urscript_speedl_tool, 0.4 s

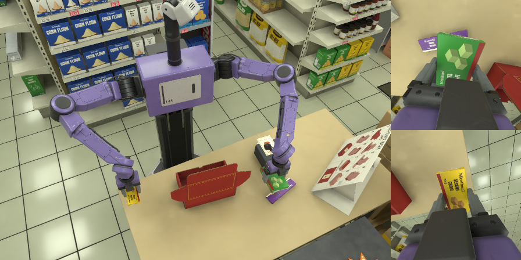R -304 1256 687, 0 100 -1, -96 0 -29, 54. L 347 1256 757, 0 100 0, -96 0 -29, 85. Base. Camera 2181, -1 77 64, 100 1 0

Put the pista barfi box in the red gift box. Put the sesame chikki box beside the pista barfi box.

speedl(in_tool([0.000, 0.000, 0.000, 0.00, 0.00, 0.00]), a=5) # right
rq_move(128) # right
speedl(in_tool([0.000, 0.000, 0.000, 0.00, 0.00, 0.00]), a=5) # left
rq_move(47) # left
set_base([0.000, 0.000, 0.005])
